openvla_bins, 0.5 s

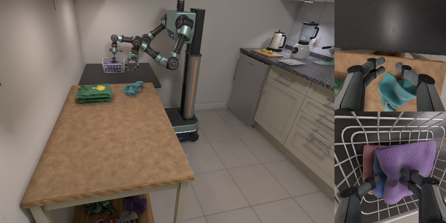R -558 -520 2052, -10 96 27, 24 29 -93, 43, tips 0 -30 145, 12 31 147, -12 29 147. L -297 -339 1583, -32 76 57, 93 13 34, 22, tips 0 20 145, 12 -19 146, -12 -19 146. Base. Camera 632, 5 -86 -50

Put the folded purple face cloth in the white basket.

129 115 123 135 127 130 81 128 128 128 128 127 127 128 128 128 128 128 128 128 128 128 45 128 128 128 128 128 128 128 128 128 128 128 128
